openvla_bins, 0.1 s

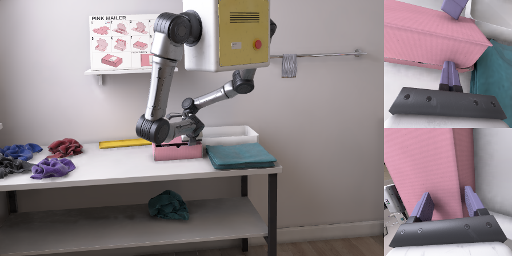R -42 35 2243, -19 86 -47, -10 46 88, 66. L -10 64 2096, -10 45 89, 99 -6 14, 0. Base. Camera 591, -3 -98 -21

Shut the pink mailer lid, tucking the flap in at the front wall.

128 128 128 130 128 128 171 128 130 130 128 128 128 0 128 128 128
